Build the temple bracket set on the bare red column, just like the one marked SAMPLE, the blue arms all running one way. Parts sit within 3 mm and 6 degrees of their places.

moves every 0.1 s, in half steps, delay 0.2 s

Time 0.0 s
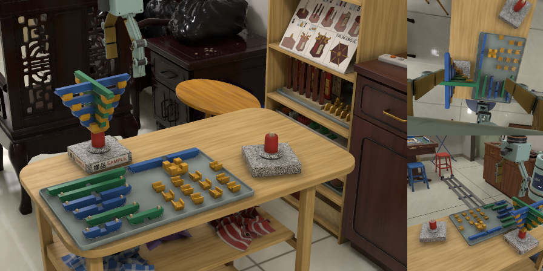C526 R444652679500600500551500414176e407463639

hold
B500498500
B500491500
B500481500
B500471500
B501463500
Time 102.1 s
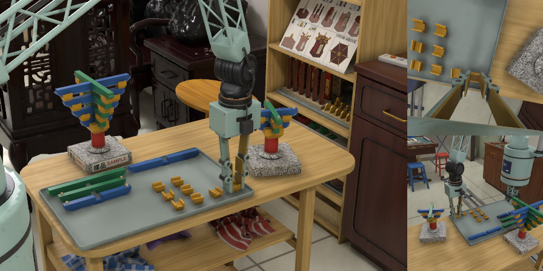C526 R520723642500600500582500558027e488531601

R511416533498512502500
R515410547498518502500
R520410556498520502500
R520410558498522500500
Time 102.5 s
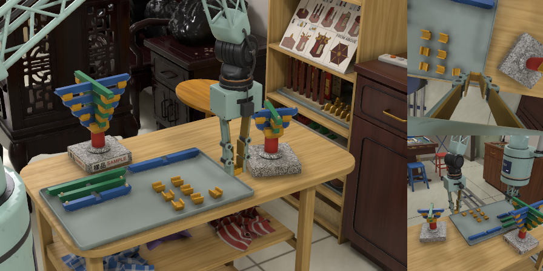C526 R522707647500600501585499552027e484521598

R522412558500522500500
R522412558500522500500
R522412560502522500500
R520414560500522500500
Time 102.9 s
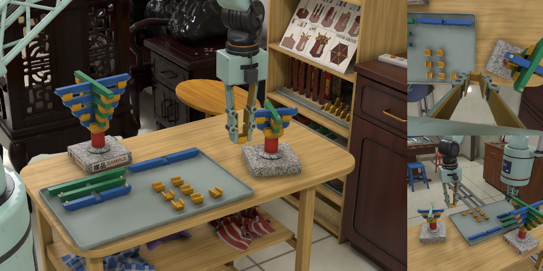C526 R526688659500600500592500538027e479515597

R520418560500520500500
R520420560500518500500
R519432552502516500500
R517450545502512500500
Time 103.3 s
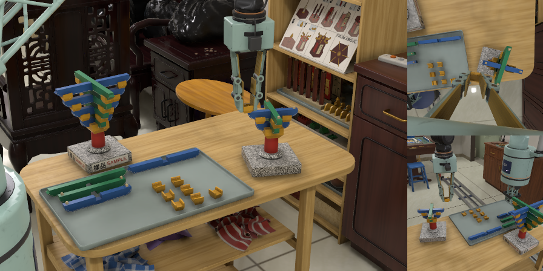C526 R531670672500600499597501524027e477513597

R514474535
R511494527
R506510516
R502516504
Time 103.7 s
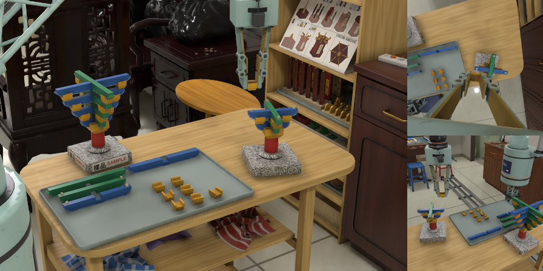C526 R534661680499600500599501517027e477515599

R500512500
hold
hold
hold
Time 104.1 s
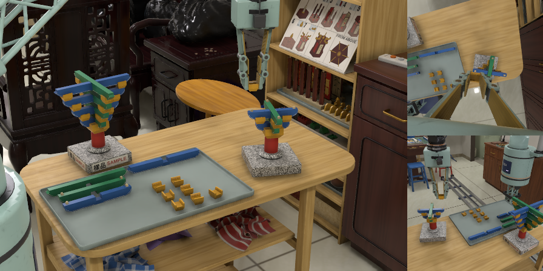C526 R534663681499600500599501517027e477516599

hold
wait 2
R500512500500502500500
R500528500
R502548502
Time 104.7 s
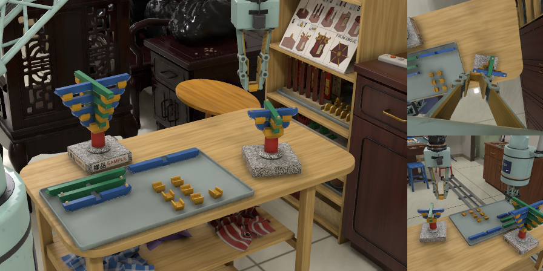C526 R534663681500600500599500517027e477517599

R502558502
R500556500
R500544500502500498500
R500530498
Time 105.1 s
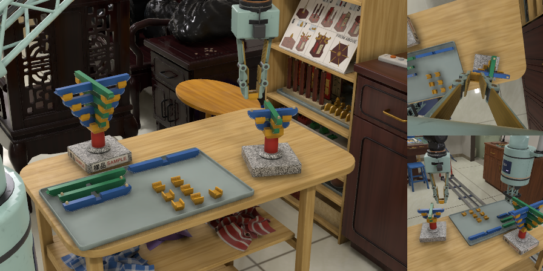C526 R535674682499600499599501516027e479523602

R500522498
R500510498
R500502500500498500500
R500500500
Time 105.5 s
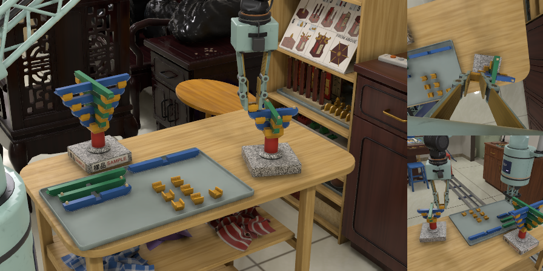C526 R535680681500600500599500516027e480525603

hold
R500500500500500500510
R500500500500500500508
hold
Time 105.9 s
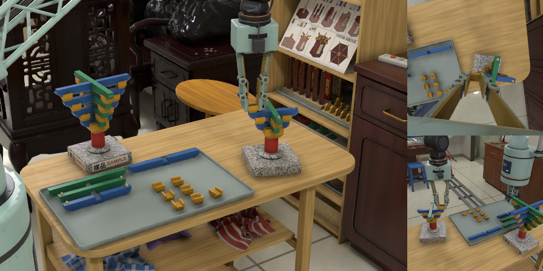C526 R535680681500600500599500517027e480526603

hold
R500496500
R500488500
R500474498
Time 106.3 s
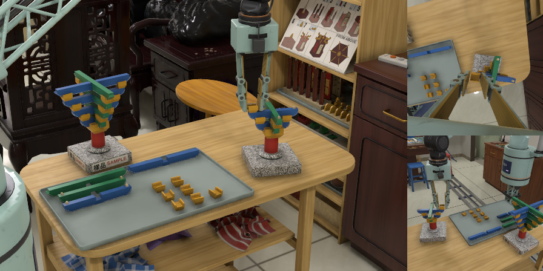C526 R535680681500600500599500517035e480526603

R495458492
R490450481500498500500
R475462456500492500500
R463482431498488500504
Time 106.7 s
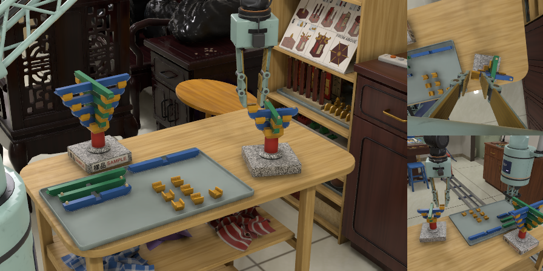C526 R534673680500600500599500517035e478519600

R453514418498482500500
R453538418498480502500
R456560420498478502500
R460568426498478502500
